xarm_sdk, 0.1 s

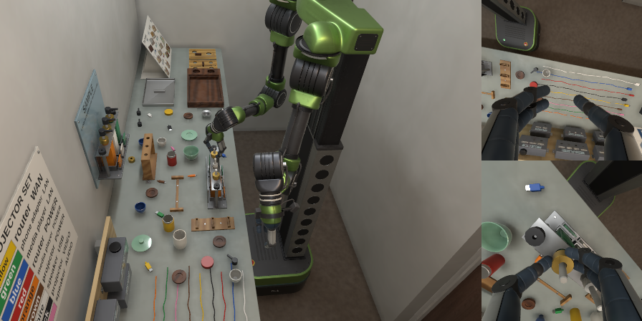R 366 -33 160, -3 3 -100, -76 65 4, 21, tips 0 -21 144, 12 13 145, -12 22 147. L 265 616 416, 0 0 -100, -9 100 0, 36, tips 0 27 145, 12 -26 147, -12 -26 147. Base. Camera 465 1187 1288, -13 -71 -69, -99 12 7
right.set_servo_cartesian([366.1, -32.9, 159.7, 177.5, 0.2, -130.8])
right.set_gripper_position(143)
right.move_thumb(0.0, -21.0, 143.5)
right.move_index(11.5, 13.2, 144.7)
right.move_middle(-11.5, 21.5, 146.8)
left.set_servo_cartesian([264.8, 616.3, 416.1, 179.9, 0.0, -175.0])
left.set_gripper_position(241)
left.move_thumb(0.0, 26.7, 145.4)
left.move_index(11.5, -25.8, 146.8)
left.move_middle(-11.5, -26.4, 146.5)
base.move(0.0, 0.0, 0.0)

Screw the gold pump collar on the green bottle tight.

right.set_servo_cartesian([369.3, -30.1, 160.3, 177.4, 0.1, -132.5])
right.set_gripper_position(45)
right.move_thumb(0.0, 0.5, 135.0)
right.move_index(11.5, 3.6, 140.8)
right.move_middle(-11.5, -3.3, 137.2)
left.set_servo_cartesian([265.3, 617.0, 415.7, 180.0, -0.1, -174.9])
left.set_gripper_position(242)
left.move_index(11.5, -25.9, 146.8)
left.move_middle(-11.5, -26.0, 146.4)
base.move(0.2, 0.2, 0.0)
